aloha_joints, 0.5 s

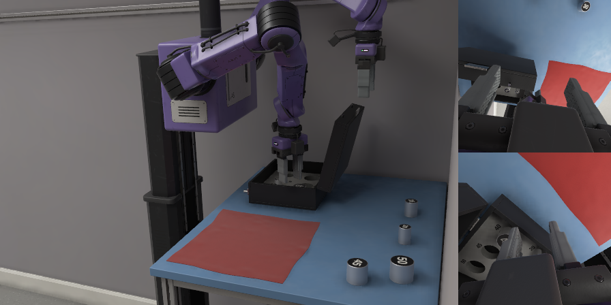R joints 117 10 50 129 78 54 -49, 289 -31 111, 0 1 -100, -60 -80 0, 41. L joints 150 -7 34 83 12 -81 60, 492 2 363, 0 0 -100, 0 -100 0, 94. Torso joints 816. Base. Camera 667 -1396 608, -37 89 -28, 93 37 -5
[2.626, -0.130, 0.589, 1.450, 0.210, -1.414, 1.052, 1.00, 2.050, 0.173, 0.867, 2.247, 1.364, 0.946, -0.862, 0.44, 0.816, 0.000, 0.000, 0.000]

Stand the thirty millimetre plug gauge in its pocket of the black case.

[2.626, -0.131, 0.589, 1.450, 0.210, -1.416, 1.052, 1.00, 2.064, 0.374, 0.755, 1.984, 1.562, 0.997, -1.599, 0.49, 0.816, 0.000, 0.000, 0.000]
